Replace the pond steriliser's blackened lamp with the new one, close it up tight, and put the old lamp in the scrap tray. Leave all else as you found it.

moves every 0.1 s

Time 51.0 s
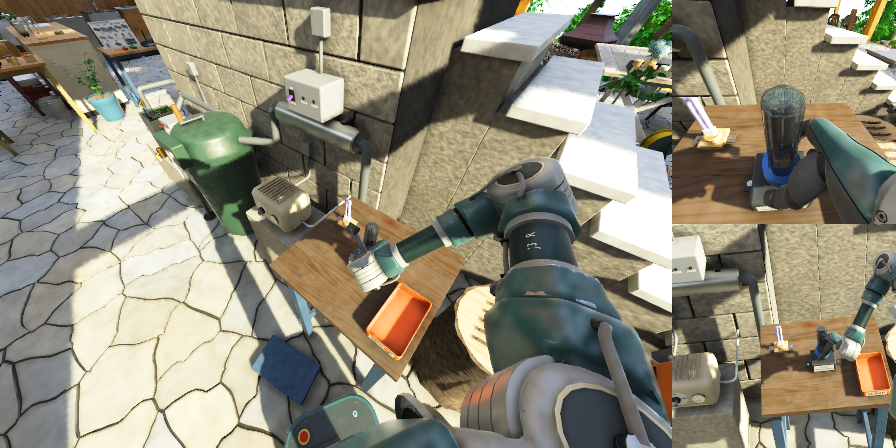C549 R527653355472582550587500549071t515504625i524589626m507590626r490541562l478540556e582565320

R498496498500510500500r500499505l500500503
R497494498500519500500r500500502l500500502
R496492499500529499500t500501500r500500502
R496490499500537499500
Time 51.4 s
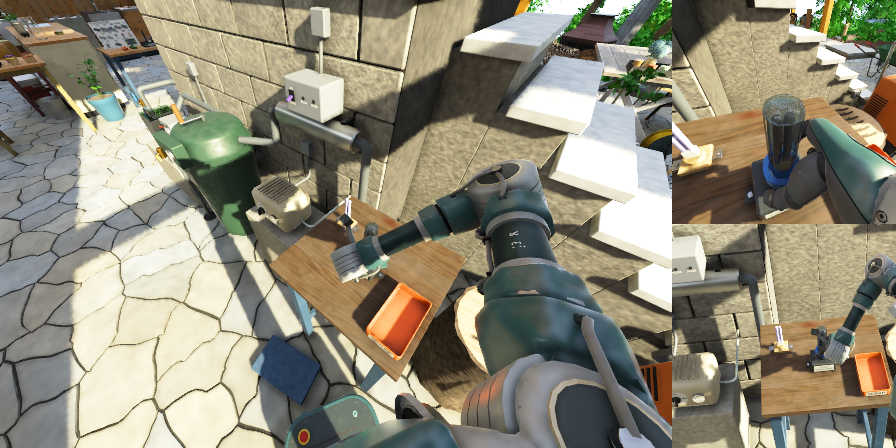C549 R527650355490582556599500517071t515504625i524589626m507590626r490540566l478540559e575567323

R495489499500540499500
R495490499500540499500l501499501e467503511
R495490499500539499500e464491512
R495489500500539499500e464481511
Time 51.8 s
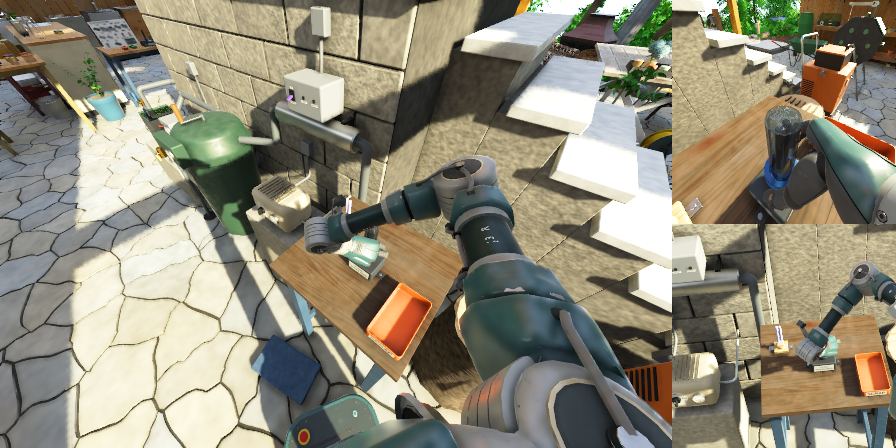C549 R527646355524582552591500458070t515504625i523589626m507590626r490540566l479539560e561568327

R496489501500540499500e468484508
R497491501500540499500e474490505
R497496501500539499500e481500502
R497498503500539500500e486510501
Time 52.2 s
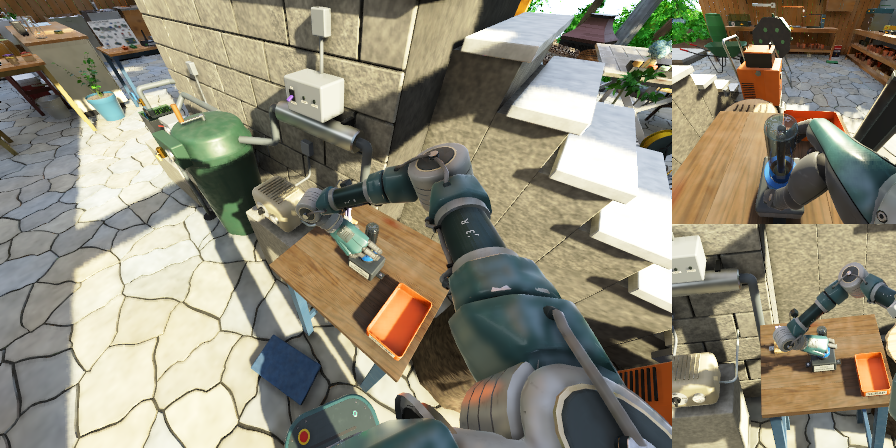C549 R527643355550581529550500414070t515504625i523589626m507590626r490540566l479539560e549564330

R498499503500539500500
R499500502500539500500e490508500
R499500502500539500500
R499499503500539500500
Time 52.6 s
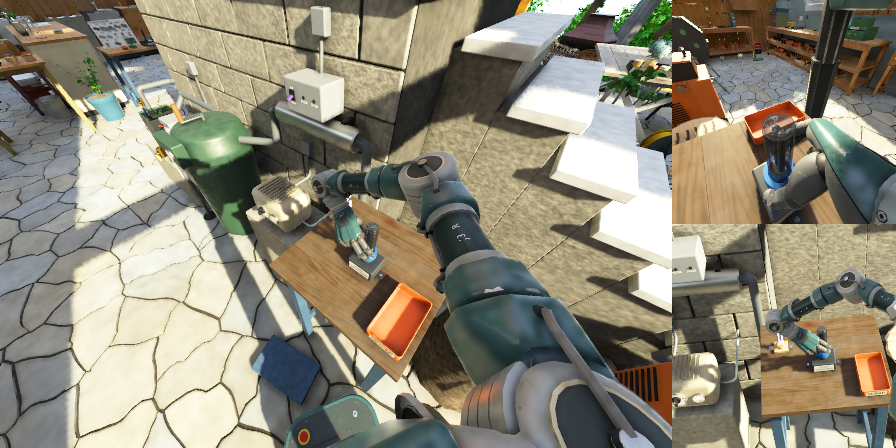C549 R527643355557582496493500400070t515504625i523589626m507590626r490540566l479539560e546568330

R501500503500539500500
R502499503500539499500
R502499502500539499500
R503499501501539499500
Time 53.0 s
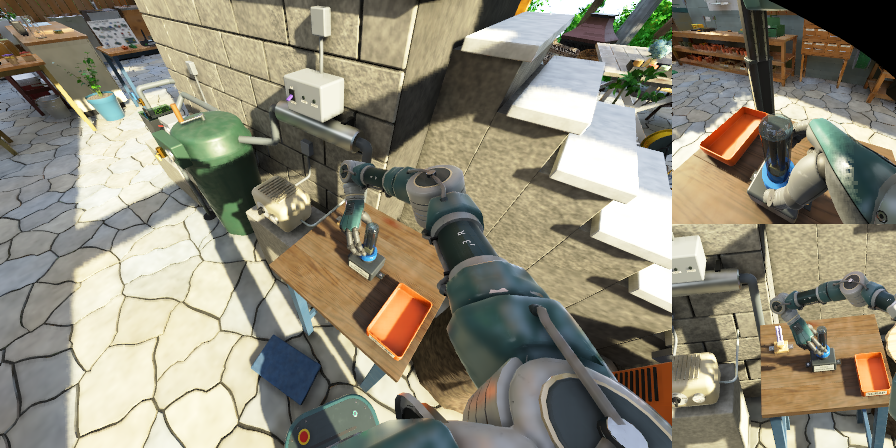C549 R527643356545582464437500422070t515504625i523589626m507590626r490540566l479539560e550574328

R503499501501539500500
R503499501500539500500
R503499500500539500500
R503499499500537499500
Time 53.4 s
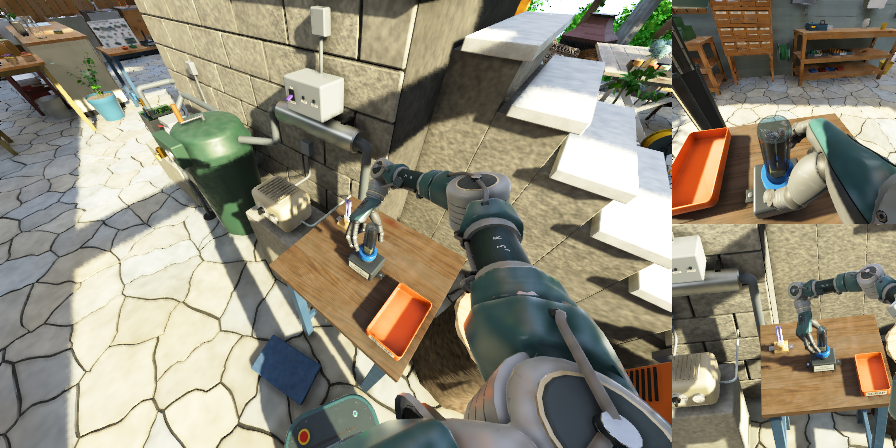C549 R527643356517582445404500470070t515504625i523589626m507590626r490540566l479539560e567574324

R502499498500530499500
R500499498501520500500
R498499498501510500500
hold
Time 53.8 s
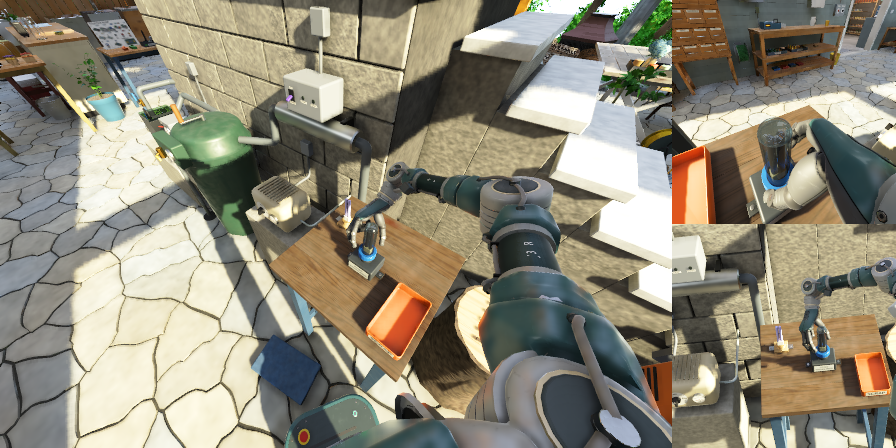C549 R527643356503582443400500496070t515504625i523589626m507590626r490540566l479539560e579573319

hold
hold
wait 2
R500499497
hold
